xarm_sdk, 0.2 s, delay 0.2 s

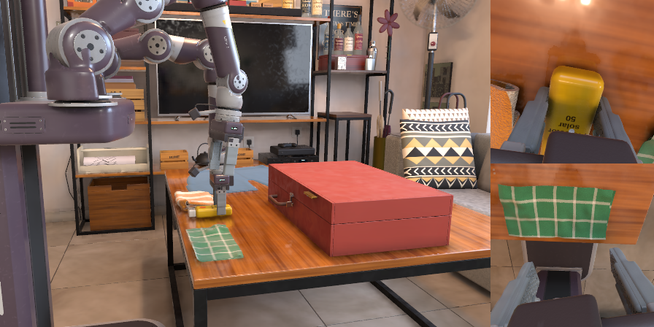R 368 -26 215, -14 -3 -99, 25 -97 0, 80. L 407 232 26, 0 0 -100, 2 -100 0, 49. Base. Camera 184 -1076 423, 23 96 -18, 97 -23 0
right.set_servo_cartesian([368.0, -25.7, 215.1, -179.9, 8.0, 14.5])
right.set_gripper_position(723)
left.set_servo_cartesian([406.7, 232.4, 26.5, 179.9, -0.2, 0.9])
left.set_gripper_position(447)
base.move(0.0, 0.0, 0.0)

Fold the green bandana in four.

right.set_servo_cartesian([368.1, -25.8, 214.9, -179.9, 8.0, 14.5])
left.set_servo_cartesian([381.1, 225.9, 21.7, 179.9, 0.2, 0.4])
left.set_gripper_position(583)
base.move(0.0, -0.2, 0.0)
